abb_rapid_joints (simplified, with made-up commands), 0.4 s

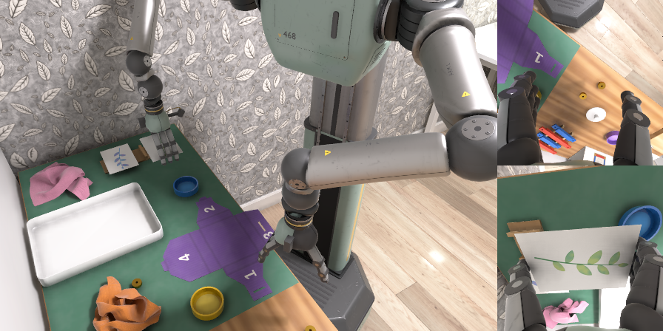R joints 62 92 -111 115 -43 -18 39, 252 -480 865, 0 0 -100, 40 92 0, 126, tips 0 -86 139, 23 83 141, 0 83 141, -23 83 141. L joints 78 38 -106 110 -70 -17 78, 430 166 918, 1 0 -100, -13 99 -1, 126, tips 0 76 145, 23 -74 147, 0 -74 147, -23 -74 147. Torso joints 880. Base. Camera 951 448 1705, -60 -48 -64, -60 80 -2
T_ROB_R: MoveAbsJ [61.7,92.1,-111.1,115.3,-43.0,-18.4,38.8], v10, fine, tool0;
T_ROB_R: g_MoveTo 126.1;
T_ROB_R: Set_thumb [0.0,-85.5,138.9];
T_ROB_R: Set_index [23.0,83.1,141.1];
T_ROB_R: Set_middle [0.0,83.0,141.0];
T_ROB_R: Set_ring [-23.0,83.4,141.3];
T_ROB_L: MoveAbsJ [78.0,37.7,-106.4,109.6,-69.9,-17.3,77.8], v10, fine, tool0;
T_ROB_L: g_MoveTo 126.1;
T_ROB_L: Set_thumb [0.0,75.7,144.9];
T_ROB_L: Set_index [23.0,-74.1,146.5];
T_ROB_L: Set_middle [0.0,-74.1,146.5];
T_ROB_L: Set_ring [-23.0,-74.1,146.5];
Set_torso [879.9];
Set_base [0.0,0.0,0.0];

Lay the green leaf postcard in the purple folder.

T_ROB_R: MoveAbsJ [66.2,79.5,-113.8,121.2,-48.9,-26.5,56.6], v300, fine, tool0;
T_ROB_R: Set_thumb [0.0,-83.8,139.9];
T_ROB_R: Set_index [23.0,82.0,141.7];
T_ROB_R: Set_middle [0.0,83.0,141.5];
T_ROB_R: Set_ring [-23.0,82.9,141.5];
T_ROB_L: MoveAbsJ [77.9,37.7,-106.5,109.5,-69.8,-17.4,77.7], v10, fine, tool0;
Set_torso [880.9];
Set_base [-0.1,0.0,0.0];
